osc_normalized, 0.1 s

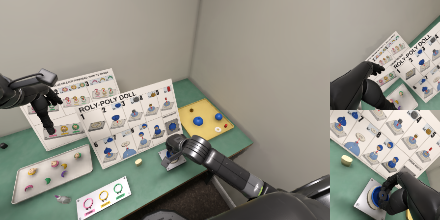R 346 -157 54, 0 1 -100, 99 16 0, 19, tips 15 30 124, 24 65 126, 6 63 125, -10 43 56, -22 42 51. L 439 196 342, 0 0 -100, -100 0 0, 96, tips 15 12 123, 21 -106 124, 4 -106 125, -13 -107 122, -28 -104 102. Base. Camera 66 -24 674, 64 -21 -74, -32 -95 0

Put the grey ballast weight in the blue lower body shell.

[0.002, 0.001, -0.006, 0.000, 0.000, 0.000, 0.93, 0.002, -0.009, -0.005, 0.000, 0.000, 0.000, 0.000, 0.000, 0.000, 0.000, 0.000, 0.000, 0.000, 0.000, 0.000, 0.000, 0.000, 0.000, 0.000, 0.000, 0.000, -1.00, 0.000, 0.000, 0.000, 0.000, 0.000, 0.000, 0.000, 0.000, 0.000, 0.000, 0.000, 0.000, 0.000, 0.000, 0.000, 0.000, 0.000, 0.000]
